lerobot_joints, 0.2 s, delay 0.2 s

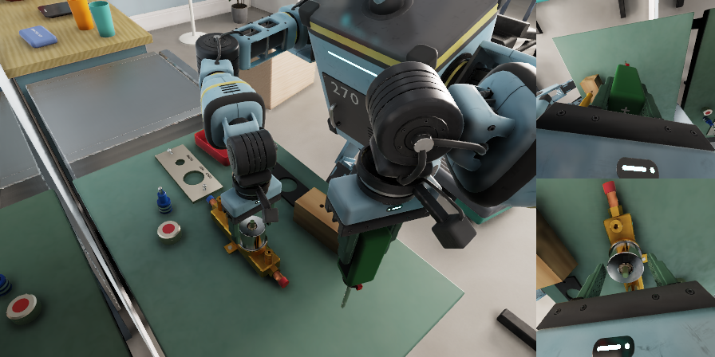R joints 113 -3 -95 71 -89 86 -16, 502 78 927, 0 -1 -100, 100 0 0, 72. L joints 143 53 -100 93 109 -103 109, 499 327 1137, -1 0 -100, 93 -37 -1, 42. Torso joints 431. Base. Camera 767 456 1517, -45 -56 -69, -79 61 2
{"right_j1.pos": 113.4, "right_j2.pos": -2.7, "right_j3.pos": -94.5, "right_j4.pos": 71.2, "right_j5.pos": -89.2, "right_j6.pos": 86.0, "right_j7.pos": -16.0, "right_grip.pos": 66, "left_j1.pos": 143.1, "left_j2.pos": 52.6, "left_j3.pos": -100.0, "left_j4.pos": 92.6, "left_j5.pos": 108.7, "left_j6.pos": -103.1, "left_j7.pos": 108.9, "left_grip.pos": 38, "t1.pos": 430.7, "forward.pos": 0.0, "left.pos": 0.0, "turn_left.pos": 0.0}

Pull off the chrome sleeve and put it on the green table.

{"right_j1.pos": 113.0, "right_j2.pos": -2.6, "right_j3.pos": -94.9, "right_j4.pos": 71.4, "right_j5.pos": -89.6, "right_j6.pos": 85.5, "right_j7.pos": -15.8, "right_grip.pos": 47, "left_j1.pos": 143.2, "left_j2.pos": 52.5, "left_j3.pos": -100.0, "left_j4.pos": 92.5, "left_j5.pos": 108.7, "left_j6.pos": -103.1, "left_j7.pos": 108.9, "left_grip.pos": 27, "t1.pos": 430.9, "forward.pos": 0.0, "left.pos": 0.0, "turn_left.pos": 0.0}
